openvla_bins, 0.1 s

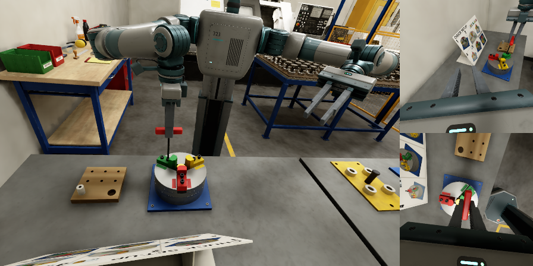R -97 -5 599, -12 82 55, -18 -57 80, 17. L 316 -46 521, -69 70 -20, -65 -48 58, 32. Base. Camera 567, 12 -82 -56

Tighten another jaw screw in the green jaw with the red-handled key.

128 126 126 128 129 129 0 128 128 128 128 128 128 65 128 128 128
